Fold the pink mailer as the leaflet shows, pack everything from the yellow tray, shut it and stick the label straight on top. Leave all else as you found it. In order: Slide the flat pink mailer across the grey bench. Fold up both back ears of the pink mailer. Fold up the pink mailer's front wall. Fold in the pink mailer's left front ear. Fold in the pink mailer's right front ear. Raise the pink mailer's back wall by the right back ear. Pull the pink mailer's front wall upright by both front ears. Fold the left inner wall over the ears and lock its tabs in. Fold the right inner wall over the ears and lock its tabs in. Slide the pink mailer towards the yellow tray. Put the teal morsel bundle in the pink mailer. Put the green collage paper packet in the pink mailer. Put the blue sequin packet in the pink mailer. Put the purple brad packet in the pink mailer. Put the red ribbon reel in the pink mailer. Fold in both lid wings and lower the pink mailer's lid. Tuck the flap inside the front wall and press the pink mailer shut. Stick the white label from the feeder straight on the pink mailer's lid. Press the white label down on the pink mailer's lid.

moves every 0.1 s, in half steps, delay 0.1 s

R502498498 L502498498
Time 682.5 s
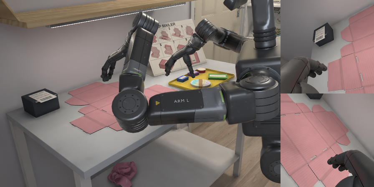C523 R540603545500600500408500539096t515488623i521606624m504606625r487607622l472604602e603578599 L480585492500600500592500460096t515512623i521394624m504394625r487393622l472396602e491583419

B499504495
B496513482
B493526465
B491539450
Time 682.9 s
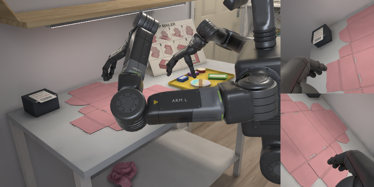C523 R543603544500600499410500544096t515488623i521606624m504606625r487607622l472604602e609578593 L481585494500600499590500456096t515512623i521394624m504394625r487393622l472396602e489583420

B489549438
B488554431
B488553430
B489550434
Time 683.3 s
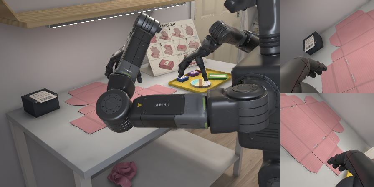C523 R555603532500600500420500560096t515488623i521606624m504606625r487607622l472604602e629578570 L485585495500600500580500440096t515512623i521394624m504394625r487393622l472396602e478583422

B490543443
B492534456
B495521472
hold
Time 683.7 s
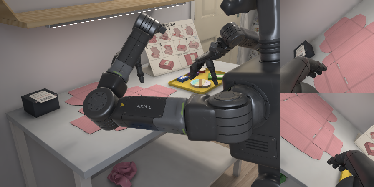C523 R562603523500600500429500570096t515488623i521606624m504606625r487607622l472604602e642578551 L487585496500600500571500430096t515512623i521394624m504394625r487393622l472396602e471583425

hold
hold
hold
hold
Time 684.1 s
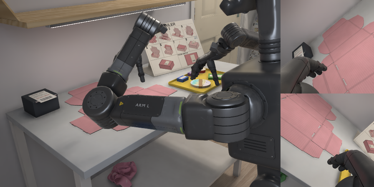C523 R563603525500600500429500570096t515488623i521606624m504606625r487607622l472604602e642578551 L488585498500600500571500429096t515512623i521394624m504394625r487393622l472396602e471583426

hold
hold
hold
hold
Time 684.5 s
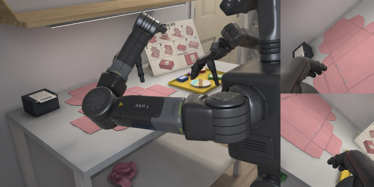C523 R563603524500600500429500570096t515488623i521606624m504606625r487607622l472604602e642578551 L488585497500600500571500429096t515512623i521394624m504394625r487393622l472396602e471583425

Lm500503500
Li498500500m500520498r500513502l500503502
Li496500500m500547483r501546492l502524507
Li495500500m502556459r502561468l506556494
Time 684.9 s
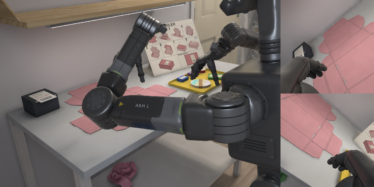C523 R563603524500600500429500570096t515488623i521606624m504606625r487607622l472604602e642578551 L488585497500600500571500429091t515512623i519394624m504417622r488411623l472402606e471583426

Lm502540454r502550450l507561465
Li498500500m502516467r501521456l504539454
Lr501504475l502510464
Lm500500496l500499488
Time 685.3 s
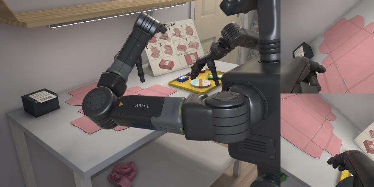C523 R563603524500600500429500570096t515488623i521606624m504606625r487607622l472604602e642578551 L488585497500600500571500429072t515512623i516395624m506456576r489460570l478462565e471583426

Lr501500496l501500497
Rm500497500 Ll501500498
Ri498500500m500480498r500487501l500497502 Ll500499497
Ri496500500m501453483r500460494l502476507 Ll500499498
Ri495500500m502444459r502439468l506444494
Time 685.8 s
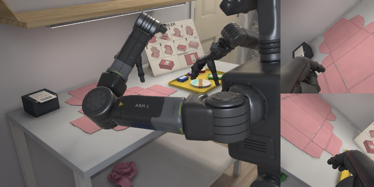C523 R563603524500600500429500570096t515488623i520606624m504593624r487599622l472602603e642578551 L488585497500600500571500429072t515512623i516395624m506456575r490460566l479461560e471583426

Rm502460454r503449451l507439465
Ri498500500m501484467r502475452l504461454
Rm501497486r501495474l502490464
Rl500501488
